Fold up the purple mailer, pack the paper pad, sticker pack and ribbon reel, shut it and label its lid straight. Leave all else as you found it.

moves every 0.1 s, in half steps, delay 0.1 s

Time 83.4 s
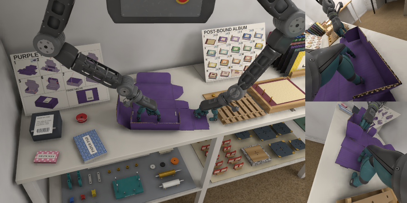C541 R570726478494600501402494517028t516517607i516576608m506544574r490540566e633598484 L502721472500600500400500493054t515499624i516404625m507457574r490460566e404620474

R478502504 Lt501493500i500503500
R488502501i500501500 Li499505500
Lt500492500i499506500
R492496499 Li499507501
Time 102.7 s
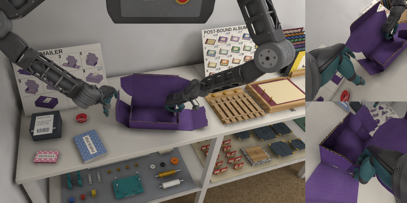C541 R532719482505597523402501520000t516534607i520548607m507546561r490543556e602605432 L458689460506597525477526406057t515502624i515405625m507457574r490460566e385586431

L477540510496458502500
L490518505498480502500
L496504504500494502500
hold
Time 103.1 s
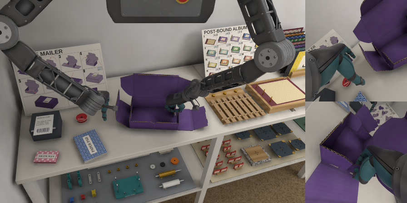C541 R532719482505597523402501520000t516534607i520548607m507546561r490543556e602605432 L453695461500597524500524403057t515502624i515405625m507457574r490460566e390589428

hold
Li501499500m500500501
Lt500503500i502496500m499499513r500501506
Lt500506500i504493500m498486535r499496529
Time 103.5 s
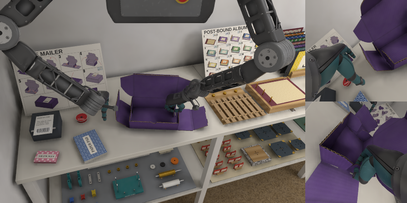C541 R532719482505597523402501520000t516534607i520548607m507546561r490543556e602605432 L453695461499597524500524403058t515503624i516403625m506457577r490461567e390589428

Lt500508499i505493499m498455547r498474550
Lt500507499i504494499m499446536r497437547
Lm500456515r498437526
Lm500475502r500464505
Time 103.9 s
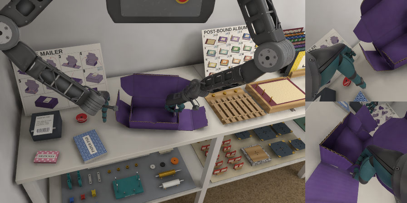C541 R532719482505597523402501520000t516534607i520548607m507546561r490543556e602605432 L453695461499597524500524403096t515512623i521394624m504406626r487408624e390589428

Lm500488500r500486498
Lr500495499
R502508504t503513492i502491493m500499502 L505510508498502500500
R504502504t503512493i502493494 L513526519494504500500
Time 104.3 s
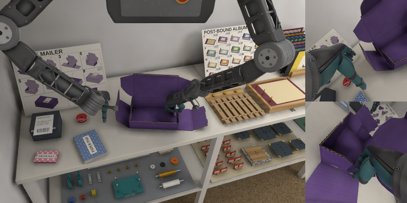C541 R532719482505597523402501520000t516534607i520548607m507546561r490543556e602605432 L453695461499597524500524403096t515512623i521394624m504394626r487394622e390589428

R502500504t503510494i502494495 L525530520492502499500
R502500504t502509495i501495496e502502500 L533524510492496499500
Re496502498 L542514501500490500500
R500506500t502508495i501496497 L552506500516488501500
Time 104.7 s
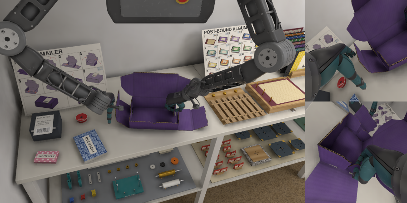C541 R532718483505597522402500520000t516534607i521548606m507546561r490543556e601605431 L460701464499598520502520402096t515512623i521394624m504394626r487394622e396595426

R502510500 L564502498524486502500
R502516500t502507496 L570504499524486502500
R502516502i500497498 L568506499516490501500
L560510500506498500500
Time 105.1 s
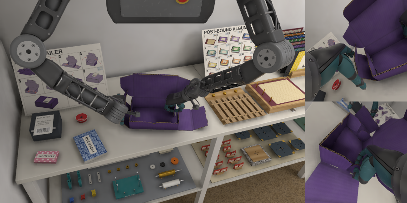C541 R532719482505597523402501520000t516534607i521548607m507546560r490543556e600605431 L474701464496594535511535407096t515512623i521394624m504394626r487394622e412603421

R504512506 L540508503
L518504503
hold
L500502500500502500500i501501501
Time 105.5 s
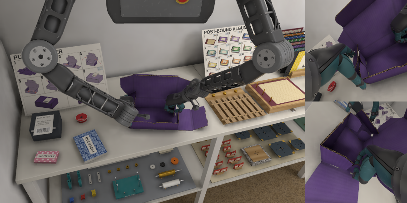C541 R532719482505597523402501520000t516534607i521548607m507546560r490543556e600605431 L479702464496594535510535407096t515512623i520394624m504394626r487394622e416605421

hold
hold
Li502501500
Lt500497501i501503501m500501500r500501500
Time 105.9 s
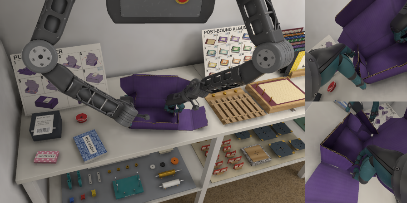C541 R532719482505597523402501520000t516534607i521548607m507546560r490543556e600605431 L479702464496593535510536407096t515513623i521395624m504394626r487394622e416605421

L506502502500504500500t500483502i500513501m500512500r500512500
L512506505502510500500
L511508509504516500500t500492501i500511500m500511500r500510499
L507510513504520500500t501507500i500510500m500511500r500511500
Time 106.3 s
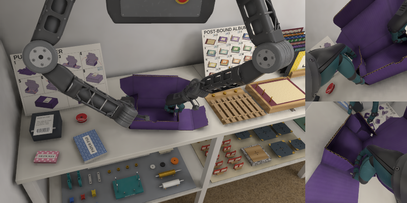C541 R532719482506597523402501520000t516534607i521548607m507546560r490543556e600605431 L480703464497593536506536407079t514499625i521405625m504405626r487405622e416606422

L505510514504520500500i500512500m500511500r500511500
L505510516504518498500i500511500m500511500r500511500
L507510513504514498500t500494500i500499500m500497499r500501500
L505510510500512500500t500487501i500498500m500495499
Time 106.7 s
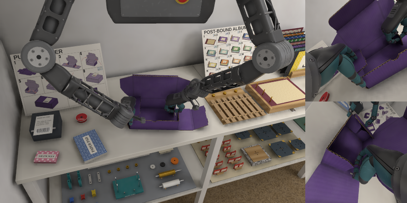C541 R532719482506597523402501520000t516534607i521548607m507546560r490543556e600605430 L482705467503592539493539408077t515508624i520417625m504417626r487417622e413607425

R504508504 L505510508498508502500t500484502i500499501m500496500
R500504502498500502500 L504508506498506502500i500503500
R498502500t502507496 L504506500496504504500t501490500i501505500m500504500r500502500
R496498498500500500500 L504506500493502510500t502497500i501502500m500503500
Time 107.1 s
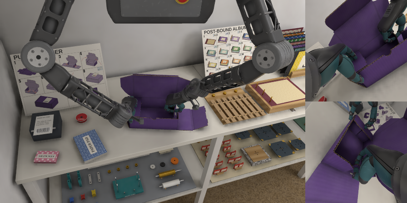C541 R532719483505597523402501520000t516534607i521549607m507546561r490543556e600605430 L483706468503593538487538408068t513496626i520415626m504410625r487414622e412608427

R498496496 L506508502491498517500
L506510502486494523500t501497500i500501500m500504500r500503500
L506508502487494519500m500504500
L502508500
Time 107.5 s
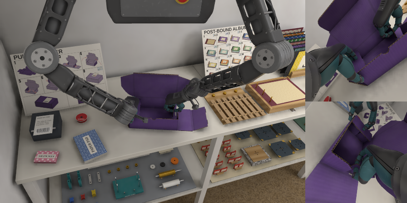C541 R532718482506597523402501520000t517534607i521549607m507546562r490543556e599604430 L483707468490594531485530406066t514495625i521416626m503411625r487418622e417608424

Lt501496500i500502500
Lm501504500r500501500
Rt501506497 Li500503500m501505500
Rt500503498i499498498 Lr500501500
Rt500499500i500501500m500500501
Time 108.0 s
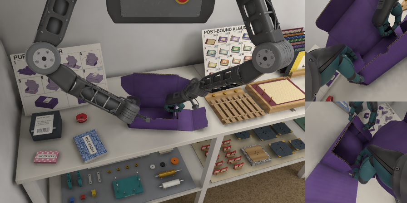C541 R532718482506597523402501520000t517534607i521549607m507546562r490543556e599604430 L483707468489594531485529406066t514494625i521415625m503412625r487419622e417608424

Rt500497500i500502501m500500501
Rt500495500i501504501m500500501
Rt500489499i500516501m500500502r500499503
Rt497478502i498521500m500498507r500498506
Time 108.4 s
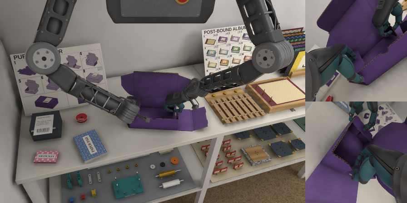C541 R532718482506597523402501520007t517528607i521555608m507546563r490543556e599604430 L483707468489594531485529406066t514494625i521415625m503412625r487419622e417608424

Rt499486502i497520500m500497509r500497507
Rt500493500i497513499m499498508r500499506
Rt500503498i497506500m499500505r500500504
Rt501504498i498502500m500501503r500500503
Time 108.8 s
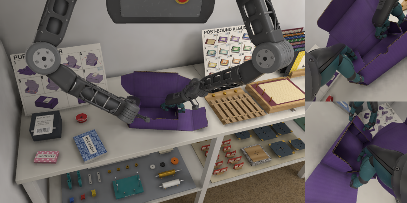C541 R532718482506597523402501520030t516515608i517576608m506543572r490540564e599605430 L483707468489594531485529406066t514494625i521415625m503412625r487419622e417608424

R506472496
R517430491498500502500m500500501
R545424481490500505500
R582456475481500509500
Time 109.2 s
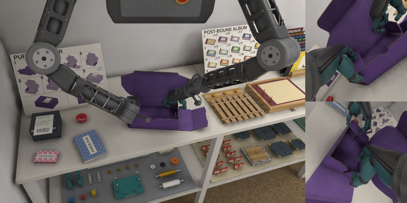C541 R536708480504598520402500520027t516518607i516576608m506544574r490540566e605597425 L483707468489594531485529406066t515494625i521415625m504412625r487419622e417608424

R596488478477500510500
R585504484479502511500
R571510487483502511500
R557512488487500507500 Lt501496500
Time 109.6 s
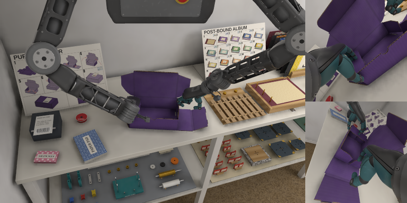C541 R551706476497600507402495521027t516518607i516576608m506544574r490540566e624591438 L483707468489594531485529406066t515494625i521415625m504412625r487419622e417608424

R548516497492500503500
R536520498496500502500 Lr500501500
R542522505 Li500504500
R532518500 Lm500505501
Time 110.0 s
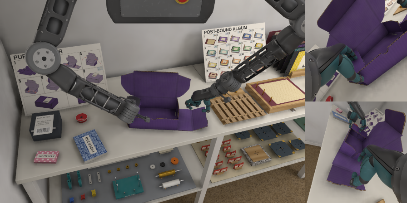C541 R561710475495600503403494522027t516518607i516576608m506544574r490540566e638590467 L483707468489594531484529406066t515494625i521415625m504412624r487419622e417608424

R522518499498500502500
R524518502498500502500
R524524502 Lt501495500
R526554504
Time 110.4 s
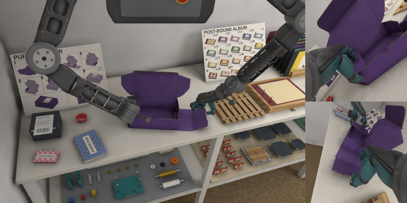C541 R567715476493600502403493522027t516518607i516576608m506544574r490540566e639591478 L483707468489594531484529406065t515494625i520416625m503412625r487420622e417608424

R522582505500500502500 Lm501506500
R512562507 Lr500501500
hold
Li500504500
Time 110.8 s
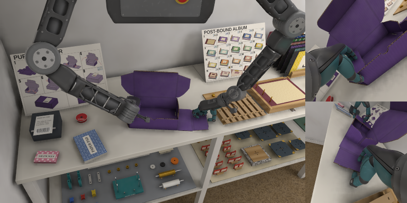C541 R569726477492600502403492522027t516518607i516576607m506544574r490540566e633598483 L483707468489594531484529406065t515494625i521416625m504412625r487420622e417608424

R502502498
hold
hold
hold
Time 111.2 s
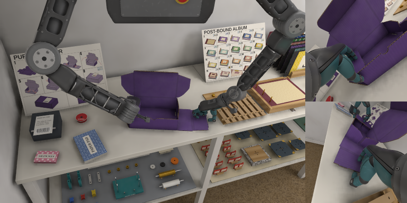C541 R570726477492600502403492522027t516518607i516576608m506544574r490540566e633599483 L483707468489594531484529406065t515494625i521416625m504412625r487420622e417608424

R490500499
R482502499
R476500500
R480494503
R478474501t500501499i499501500
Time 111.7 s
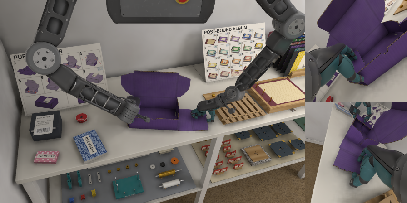C541 R567726476493600502403493522028t516517607i516575607m506544574r490540566e633599482 L483707468489594531484530406065t515494625i521416625m504412625r487420622e417608424

R476454500500500502500i500501500
R476450500t500502499 Lt501495500i500504500m500506500r500501500
R470454502 Lr500502500
R460460501e507484454
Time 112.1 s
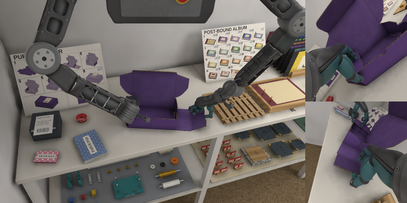C541 R563717476493600501403493522028t516517607i516577608m506544574r490540566e637594478 L483707468489594531485529406063t514493625i520417625m504414625r487421622e417608424

R458464503e500490440 Lt501495500
R472476502
hold
hold
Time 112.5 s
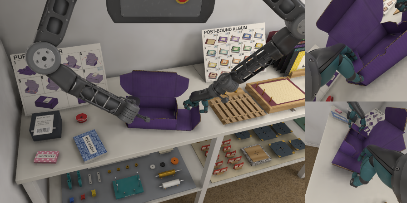C541 R557711477493600501403493522027t516518606i516577608m506544574r490540566e637592469 L483707468489594531484529406062t514493625i520417625m503414625r487421622e417608424

hold
R484506501i501488500
R466510504
R454510503500498498500i501488500
